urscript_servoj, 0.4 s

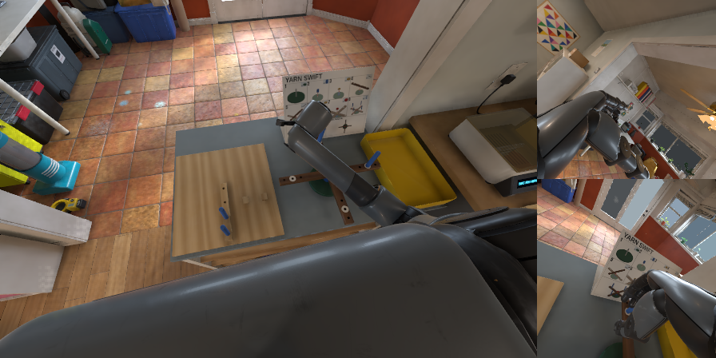R joints 8 31 -27 112 -3 -83 61, 554 -250 231, 5 -2 -100, 89 -45 5, 34, tips 17 22 123, 26 72 125, 6 72 125, -13 40 67. L joints -14 61 69 133 -138 64 -71, 436 460 772, 99 -13 1, -13 -96 -24, 96, tips 17 13 122, 29 -106 123, 6 -107 125, -18 -107 121. Torso joints 841. Base. Head -13 62. Camera 113 -15 777, 46 -11 -88, -23 -97 0
servoj([0.1432, 0.5382, -0.4637, 1.9515, -0.0566, -1.4525, 1.0695]) # right
rq_move(165) # right
set_thumb([0.017, 0.022, 0.123]) # right
set_index([0.026, 0.072, 0.125]) # right
set_middle([0.006, 0.072, 0.125]) # right
set_ring([-0.013, 0.040, 0.067]) # right
servoj([-0.2473, 1.0645, 1.2016, 2.3269, -2.4082, 1.1199, -1.2361]) # left
rq_move(0) # left
set_thumb([0.017, 0.013, 0.122]) # left
set_index([0.029, -0.106, 0.123]) # left
set_middle([0.006, -0.107, 0.125]) # left
set_ring([-0.018, -0.107, 0.121]) # left
set_torso([0.841])
set_base([0.000, 0.000, 0.0000])
set_head([-0.2341, 1.0746])

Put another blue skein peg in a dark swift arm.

servoj([0.0914, 0.5329, -0.6325, 2.1145, -0.0645, -1.4172, 0.9521]) # right
rq_move(164) # right
set_index([0.025, 0.072, 0.125]) # right
servoj([-0.2484, 1.0620, 1.2012, 2.3284, -2.4090, 1.1189, -1.2363]) # left
set_torso([0.842])
set_base([0.000, 0.000, -0.0001])
